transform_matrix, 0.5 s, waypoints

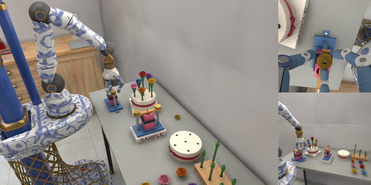R 355 -44 132, 0 -1 -100, -91 42 -1, 41, tips 0 -29 146, 24 14 146, -25 14 147. Base. Camera 77 -1016 735, 35 77 -53, 90 -44 -5
matrix: -0.420 -0.907 0.004 0.355 -0.907 0.420 -0.005 -0.044 0.003 -0.006 -1.000 0.132; gripper: 0.041; thumb: 0.000 -0.029 0.146; index: 0.024 0.014 0.146; middle: -0.025 0.014 0.147
base: 0.000 0.000 0.000

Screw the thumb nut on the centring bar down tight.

matrix: -0.649 -0.761 0.003 0.355 -0.761 0.649 -0.006 -0.045 0.003 -0.006 -1.000 0.131; gripper: 0.011; thumb: 0.000 -0.019 0.146; index: 0.016 0.009 0.146; middle: -0.015 0.009 0.146
